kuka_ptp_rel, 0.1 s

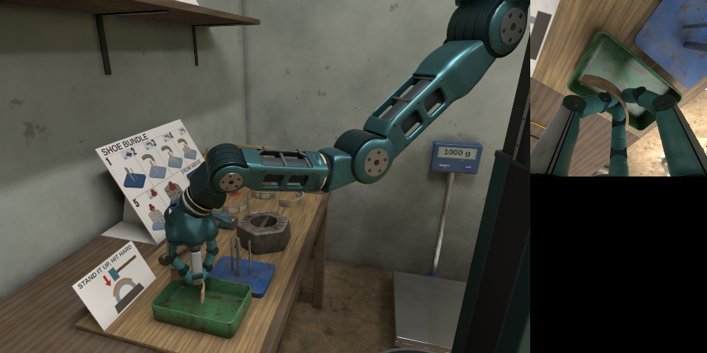R joints -22 43 57 -23 -64 -146, 642 182 89, 3 -1 -100, -99 16 -3, 3, tips 0 -8 151, 11 6 152, -7 4 150. Torso joints 697. Base. Camera 483 731 501, 3 -94 -35, -100 -3 -2

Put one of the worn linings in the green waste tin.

PTP_REL {A1 0.01, A2 0.64, A3 -3.12, A4 -0.40, A5 1.96, A6 0.67}
GRIP(0.0)
